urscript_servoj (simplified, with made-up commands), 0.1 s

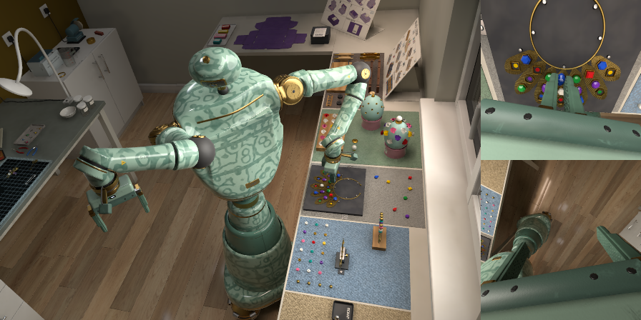R joints 118 -14 68 91 -1 154 27, 362 -448 585, 0 0 -100, 0 -100 0, 110. L joints 24 85 -86 132 49 -60 124, 159 362 68, -1 0 -100, 65 -76 -1, 11. Torso joints 407. Base. Camera 1184 -343 1397, -70 21 -68, 43 89 -16
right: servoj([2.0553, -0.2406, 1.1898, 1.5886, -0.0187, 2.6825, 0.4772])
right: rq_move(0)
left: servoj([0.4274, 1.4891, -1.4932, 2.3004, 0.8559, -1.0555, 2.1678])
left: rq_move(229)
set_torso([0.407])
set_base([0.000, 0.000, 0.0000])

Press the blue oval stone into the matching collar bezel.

left: servoj([0.3941, 1.4352, -1.4999, 2.3153, 0.7997, -1.1104, 2.3938])
left: rq_move(255)
set_base([0.000, 0.000, 0.0002])
